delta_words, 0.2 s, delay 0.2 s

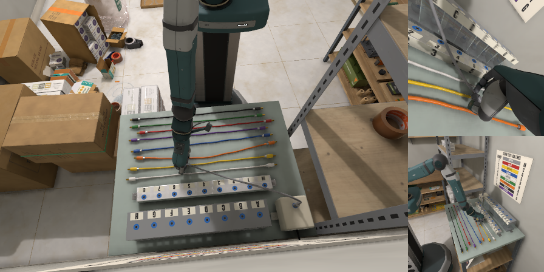R -95 816 274, 3 100 -5, -29 -4 -95, 0, tips 18 37 106, 19 54 107, 7 43 65. Base. Camera 827, -3 90 44, 100 3 0

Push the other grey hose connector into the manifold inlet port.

R right 20 up 51 away 4 tipnear 4 cw 4 tipright 4t501509496i502491495m500500499 B500500500
